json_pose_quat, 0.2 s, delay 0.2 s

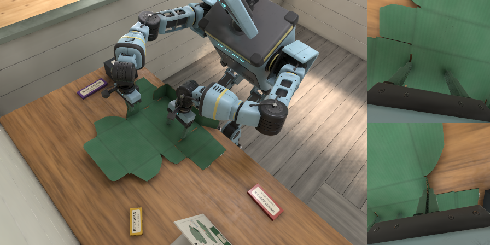R 663 -108 64, -2 -1 -100, 2 -100 0, 3. L 562 74 17, 23 0 -97, 1 -100 0, 84. Base. Camera 1018 525 939, -44 -40 -81, -73 67 7
{"right": {"position": [0.663, -0.108, 0.064], "rotation": [0.002, 1.000, 0.009, -0.011], "gripper": 0.003}, "left": {"position": [0.562, 0.074, 0.017], "rotation": [0.001, 0.993, 0.005, 0.114], "gripper": 0.084}, "base": [0.000, 0.000, 0.000]}

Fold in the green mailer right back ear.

{"right": {"position": [0.609, -0.109, 0.080], "rotation": [-0.001, 0.998, 0.010, 0.066], "gripper": 0.004}, "left": {"position": [0.562, 0.075, -0.003], "rotation": [-0.005, 0.994, 0.001, 0.108]}}
